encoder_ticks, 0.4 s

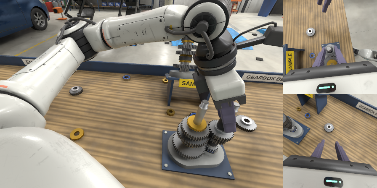R joints 95 50 -87 88 -77 65 -17, 593 -175 145, 33 45 -83, 81 -58 0, 47. L joints 95 37 -75 114 -88 80 21, 445 33 179, 24 -38 -89, -84 -54 0, 37. Torso joints 317. Base. Head 40 40. Camera 135 55 455, 58 49 -64, 65 -76 0
3131,2611,1060,3052,1167,2782,1855,47,3128,2466,1199,3342,1042,2958,2288,37,317,0,0,2048,2505,2505

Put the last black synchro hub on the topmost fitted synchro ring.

3131,2611,1060,3052,1167,2783,1855,47,3128,2591,1250,3436,1109,2978,2244,73,317,0,0,2048,2505,2505
